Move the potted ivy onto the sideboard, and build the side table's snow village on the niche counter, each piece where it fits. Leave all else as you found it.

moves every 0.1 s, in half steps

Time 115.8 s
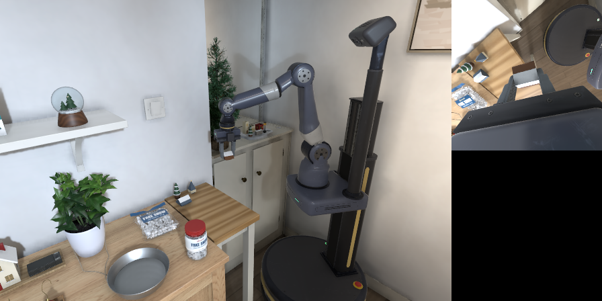C522 R498615532500600499593501538043e577526540

R579488574502516499500
R578490576500516500500
R578492576500518500500
R578496578501520497500
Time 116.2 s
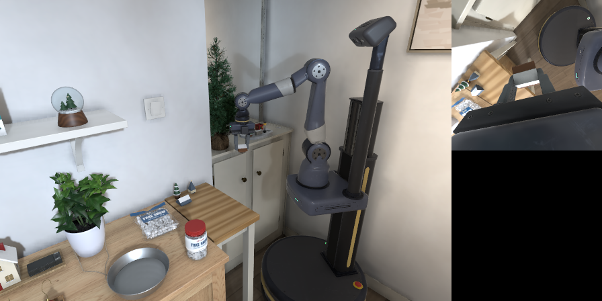C522 R515613549499600499597501525043e594523543

R575498580501522497500
R572498583502522499500
R568496584502522499500
R568494591502524499500
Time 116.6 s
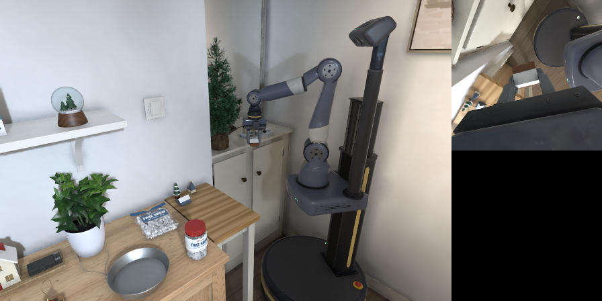C522 R531613566499600499600501509043e606522541

R562494591501524497500
R557490595501524497500
R551486597502524499500
R543482599502526499500
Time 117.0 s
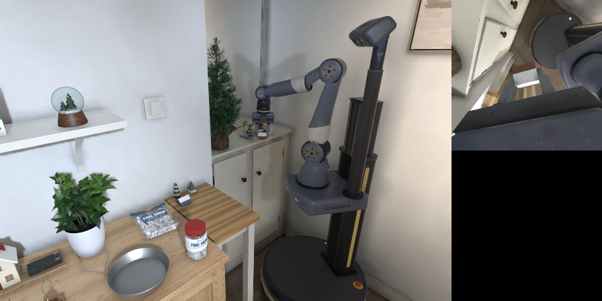C522 R544610586499600499600501491043e608523538

R536480602501528497500
R527476607501528497500
R520474610502526499500
R512478606502526499500
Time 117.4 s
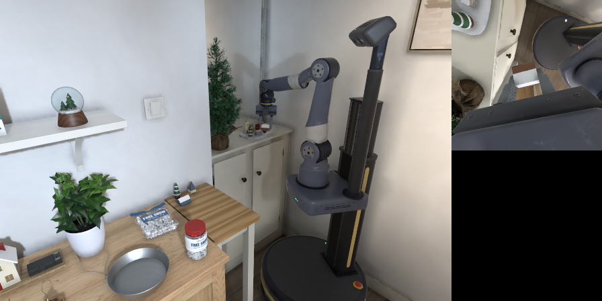C522 R550606608499600499596501471043e600522544

R504480609501526497500
R499482613501526497500
R495486612502524499500
R491492607502522499500
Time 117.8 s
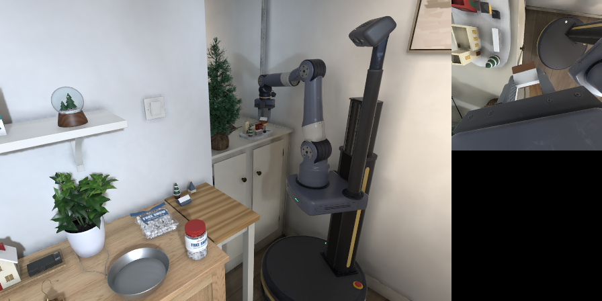C522 R551602632500600499588500453043e592525560

R488498606502522499500
R487506608502524499500
R492512611501524502500
R497518607501524502500
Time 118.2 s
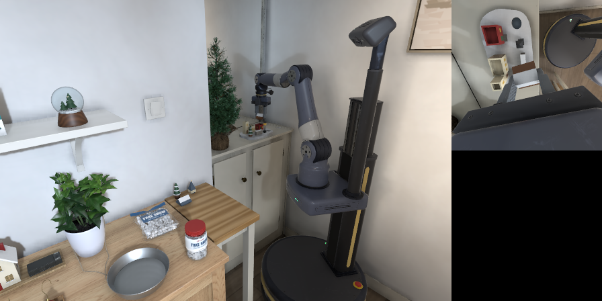C522 R549602653501600499580499440043e584532580

R502524601502524499500
R505532594502522499500
R510538583502520499500
R510536558503514501500
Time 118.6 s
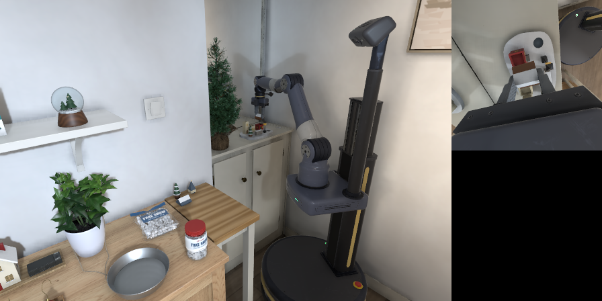C522 R550610677500600499567499426043e580544598

R506530534503508501500
R503516514500504500500
R501506502
hold
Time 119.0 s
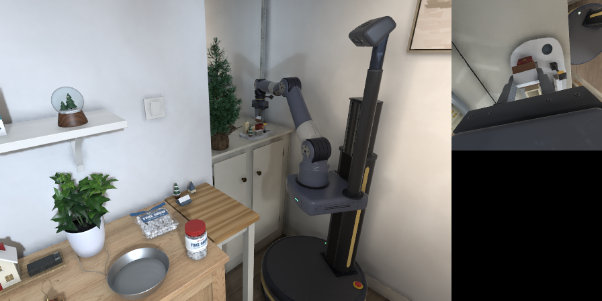C522 R551614681500600499564499423043e579548602

hold
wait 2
R498498494
hold
hold
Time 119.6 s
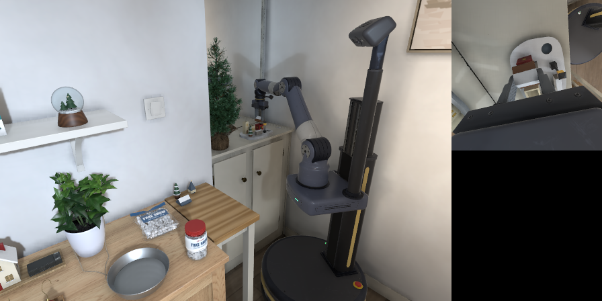C522 R551614681500600499564499423043e579548601

hold
R501510497501502502500
R501522497
R501524497
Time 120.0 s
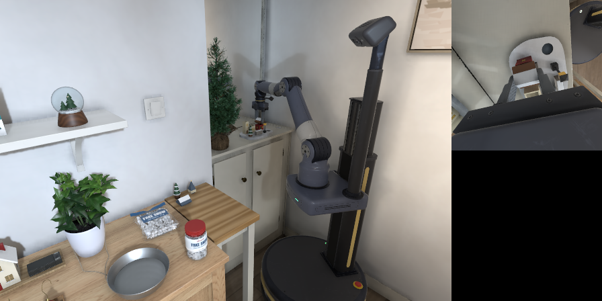C522 R551618681499600500563500423043e580547601

R500518500
R499516498502500499500
R501514497
R501508497
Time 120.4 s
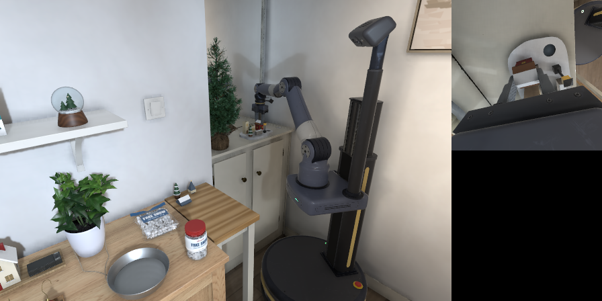C522 R551621681500600500564501423043e579548602

hold
hold
R500502500500500500510
hold
hold
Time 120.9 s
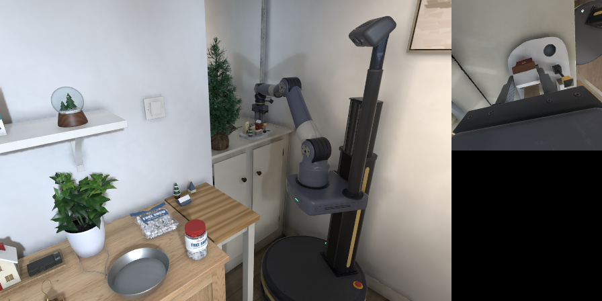C522 R551621681499600500563500423052e579548602

R501498497
R501484497
R499460498
R497442492
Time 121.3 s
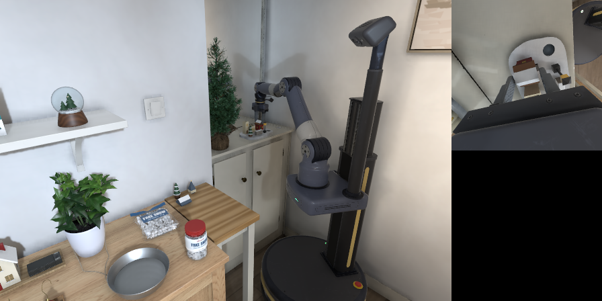C522 R551618681500600500563500423053e580547601

R497436484500498500500
R494440464502496499500
R487442439504492499500
R485448416503488497500
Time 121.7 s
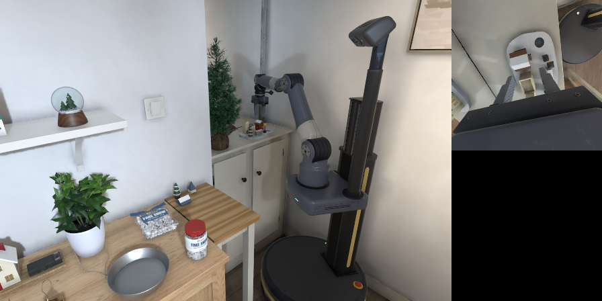C522 R549605674500600502566501425053e581541594

R490458404501486497500
R496470399502486499500
R501480394504486499500
R505490392503488497500
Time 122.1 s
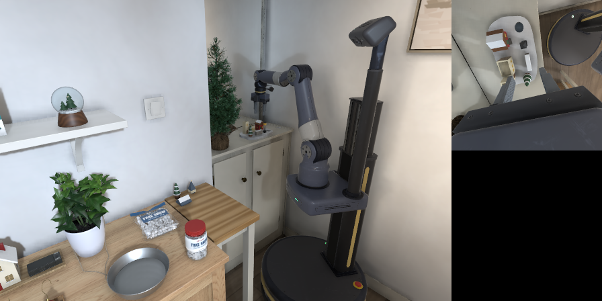C522 R548598652501600504574502432053e585530574

R512498394501488497500
R516506395501486497500
R516512395504484499500
R514518395504484499500
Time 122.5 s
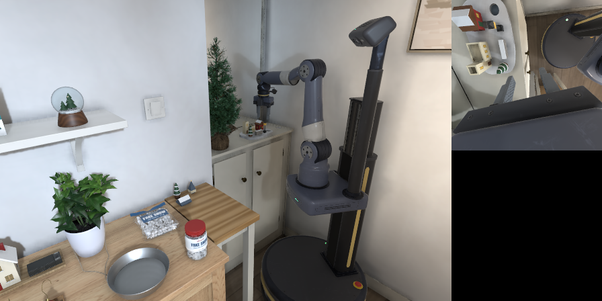C522 R550598632502600507579502439053e594523555

R511524399501482497500
R504530403503480497500
R498536403504476499500
R488538407504472501500
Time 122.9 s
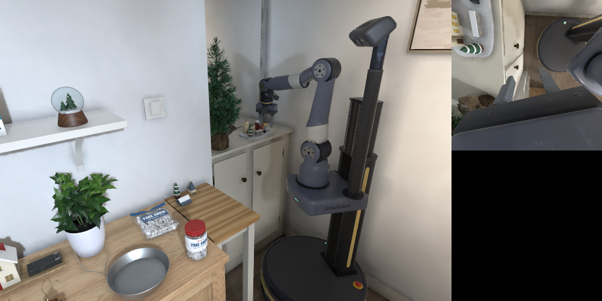C522 R551605608503599511589503454053e604522540

R476540407504468501500
R463536413504466501497
R450532418504466501500
R439526422505464502500
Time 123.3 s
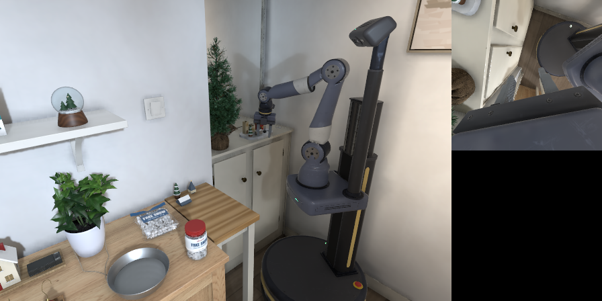C522 R546612590500599515597504474050e611523537

R429520425505464502500
R424516427503466503500
R420512429503466503500
R418508429504468505500
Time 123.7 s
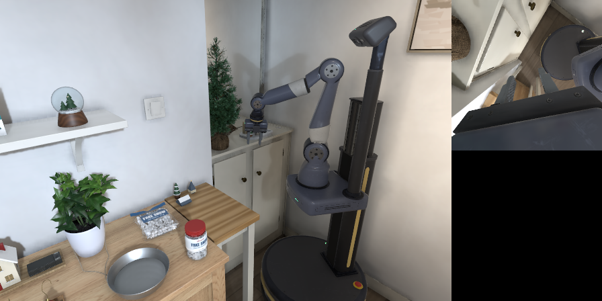C522 R528617572493598519600506504050e606522541

R416506430504470505500
R412502431503470503500
R411500434501470504500
R410500436501472504500
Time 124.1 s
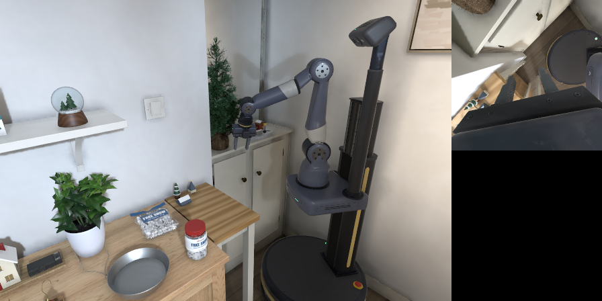C522 R513618559488597520597507524050e594523543

R408498437503474503500
R407498441505476502500
R406500444505476502500
R402502445503476503500
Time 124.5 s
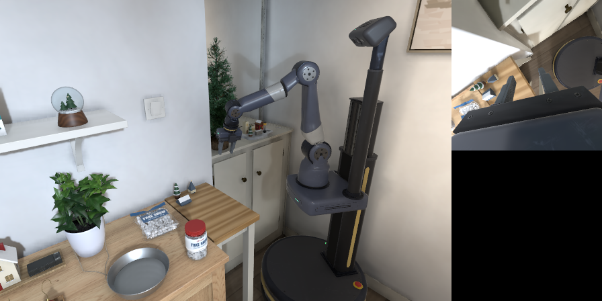C522 R491618544482596521589507544050e578525540

R402502450503478503500
R401504454505480502500
R400508457507480502500
R403512458507480502500
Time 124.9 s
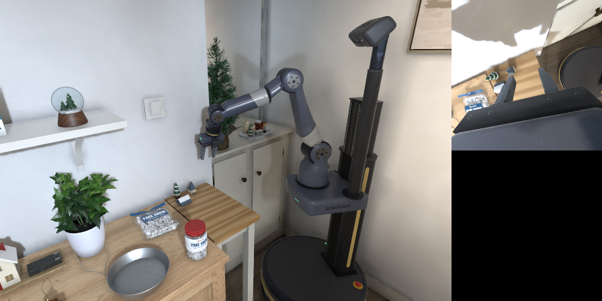C522 R470619534478595521581506558050e561532535

R404518455505480502500
R409524452505480502500
R413530450507480502500
R419536450507480502500
